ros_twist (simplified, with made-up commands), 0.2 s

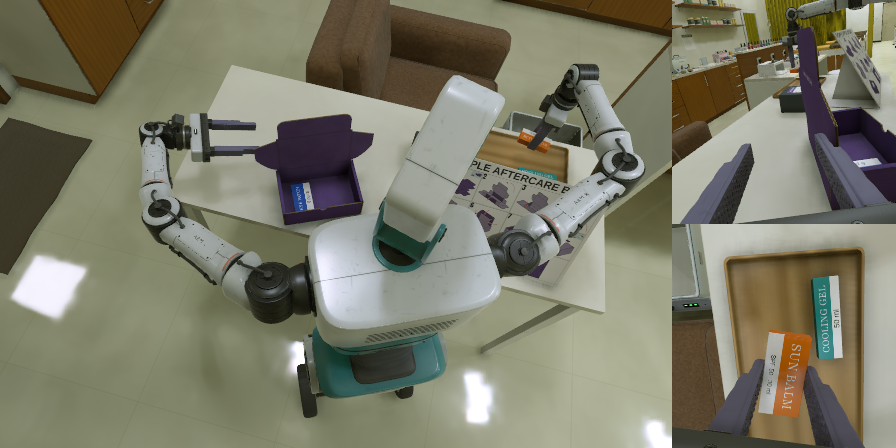R 473 -588 108, 1 0 -100, -79 61 -1, 44. L 561 246 161, 1 -98 -21, -100 -1 0, 70. Base. Camera -212 207 1165, 42 -12 -90, -18 -98 5

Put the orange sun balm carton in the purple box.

right_twist: {linear: {x: 0.027, y: 0.230, z: 0.108}, angular: {x: 0.00, y: 0.00, z: 0.96}}
right_gripper: {position: 0.042}
left_twist: {linear: {x: 0.000, y: 0.000, z: 0.000}, angular: {x: 0.00, y: 0.00, z: 0.00}}
left_gripper: {position: 0.070}
cmd_vel: {linear: {x: 0.000, y: 0.000}, angular: {z: 0.00}}
